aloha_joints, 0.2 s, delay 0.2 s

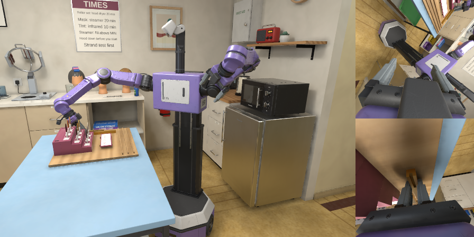R joints 119 59 18 64 112 105 -6, 427 -509 34, -36 40 -85, -75 -67 0, 18. L joints 150 47 26 74 44 -143 49, 450 324 357, -39 -58 -72, -19 -71 67, 94. Torso joints 742. Base. Camera 1437 611 516, -88 -40 -27, -41 91 1
[2.626, 0.818, 0.457, 1.285, 0.776, -2.494, 0.847, 1.00, 2.074, 1.022, 0.318, 1.112, 1.960, 1.835, -0.098, 0.19, 0.742, 0.000, 0.000, 0.000]

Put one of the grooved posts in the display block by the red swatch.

[2.629, 0.821, 0.456, 1.287, 0.774, -2.493, 0.846, 1.00, 2.180, 1.019, 0.277, 1.132, 1.908, 1.900, -0.140, 0.00, 0.742, 0.000, 0.000, 0.000]
